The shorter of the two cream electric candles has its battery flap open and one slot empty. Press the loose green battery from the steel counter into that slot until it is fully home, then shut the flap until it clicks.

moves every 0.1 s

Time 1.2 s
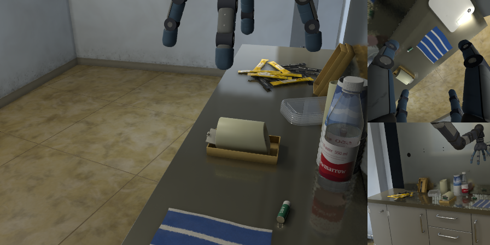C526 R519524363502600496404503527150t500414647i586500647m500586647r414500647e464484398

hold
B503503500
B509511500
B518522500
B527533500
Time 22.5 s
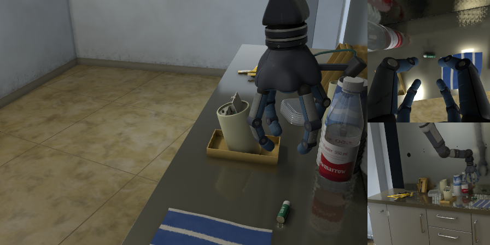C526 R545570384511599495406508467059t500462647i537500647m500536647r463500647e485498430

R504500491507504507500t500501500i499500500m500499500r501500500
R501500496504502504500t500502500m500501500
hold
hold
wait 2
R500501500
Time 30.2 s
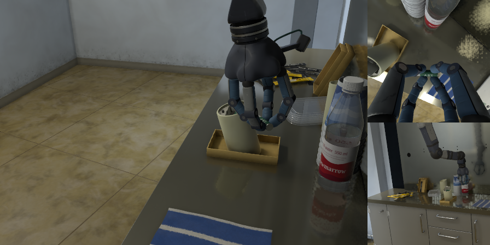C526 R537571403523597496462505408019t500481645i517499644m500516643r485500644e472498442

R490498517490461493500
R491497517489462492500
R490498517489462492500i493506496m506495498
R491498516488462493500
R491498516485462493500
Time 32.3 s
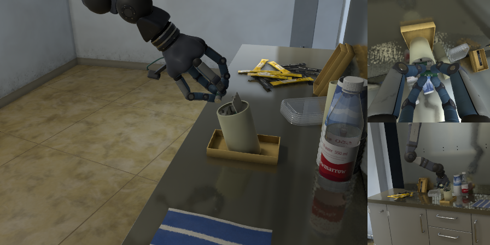C526 R520573443567574503566438542019t500481645i517499644m500516644r484500644e442497482

R502506500
R504511500499499500500
R506511499
R508509498499500501500
R509505497
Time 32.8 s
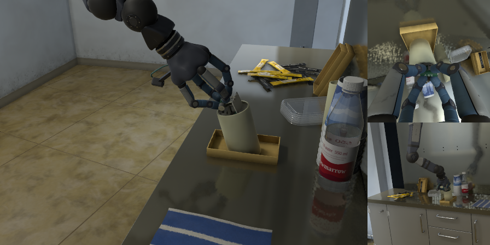C526 R523578442567574503566439543019t500481645i517499644m500516644r484500644e441498477

R509501497500500500500
R507499498
hold
R500501500
R498502500
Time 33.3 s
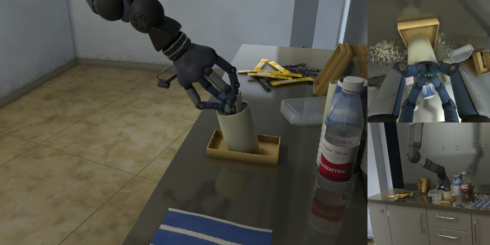C526 R526578442567574503566439543019t500481645i517499644m500516644r484500644e441499475

hold
R499501501i493507496m507494497
hold
hold
hold
R498501500501501500500t500501499i496503498m503497498r502497499
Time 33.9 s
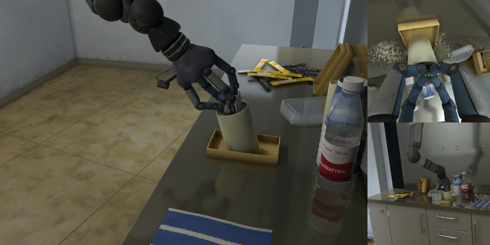C526 R525578442567574502566439543018t500482644i517500644m500516644r484500644e441499475

R497502500501502500500t500499500i499500500m500499500r501500500
R498501501i501500500m500501500r499500500
hold
R500499500
R498498500
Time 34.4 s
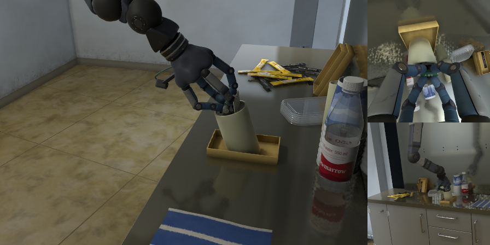C526 R524578442567574502567438541020t500482644i518499644m499518644r483501644e440499476

R494493501
R490488501t500499501i501501501m501501501r498499501
R488485501t500497502i503501502m500503502r496499502
R488486501t500497502i504500502m500504502r495500502
R493491501t500497501i504500501m500504501
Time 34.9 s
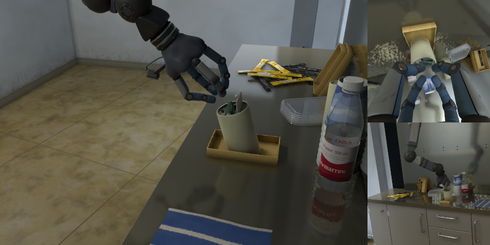C526 R519572442567574502567438541025t500479646i520500646m500520645r480500645e442497484

R498497500i503500501m500503501r497500501
hold
hold
Rt500499501i502500501m500502501r498500501
Rt500490503i514500504m500510503r486500504
Rt500471506i541500505m500530506r458500505
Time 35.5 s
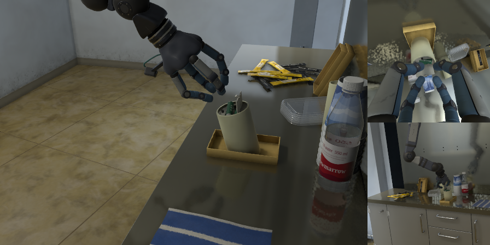C526 R518571442567574502567438541034t500475647i526500648m500525647r474500648e443497484

Rt500451503i564500497m500549503r436500497
Rt500452498i570500484m500552497r430500484
Rt500466494i548500483m500537494r452500483
Rt500483495
Ri513500491r487500491
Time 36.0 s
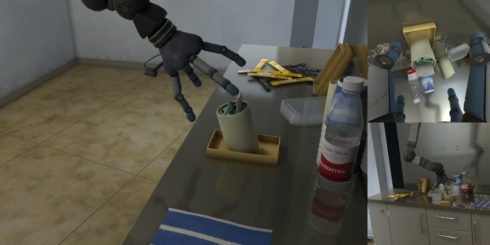C526 R518572442567574502567438541150t500416647i604500637m500584648r396500637e443497484

Ri510500492r490500492
hold
R501500500501501500500t500508500m500498500
R502499500503503502500t500511500i502500498m500494500
R503499500504504504500t500512500m500491500
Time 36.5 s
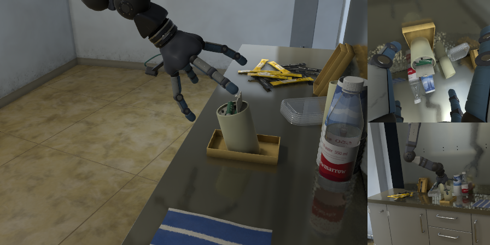C526 R519571442566575502569438538146t500421647i614500629m500583647r386500629e442497484

Rt500509500m500490500
R501500500t500507500m500490500
Rt500505500m500489500
Rt500504500m500490500
Rt500505500m500490500
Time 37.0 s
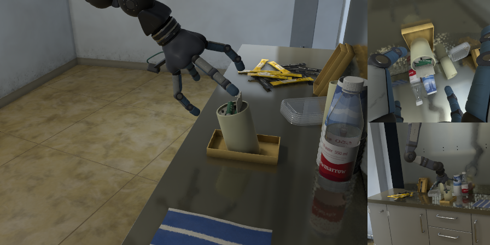C526 R519571442564576502571439536118t500432647i614500629m500567647r386500629e440497482

R502500500503502502500t500506500m500489500
R504499501506505505500t500507500m500489500
R506499500508507507500t500507500m500489500
R506499501508507508500t500507500m500489500
R507499500508507508500t500507500m500489500
